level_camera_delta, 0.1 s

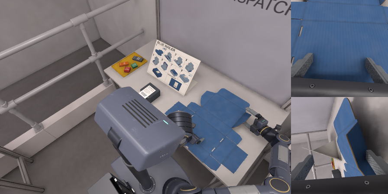R 557 930 496, -34 27 90, 10 96 -25, 110. L 242 1013 431, 59 68 44, 60 0 -80, 110. Base. Camera 1831, -7 80 59, 100 9 0

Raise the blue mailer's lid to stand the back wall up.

R481453484508500504499 L499508499498500502500 B500500500
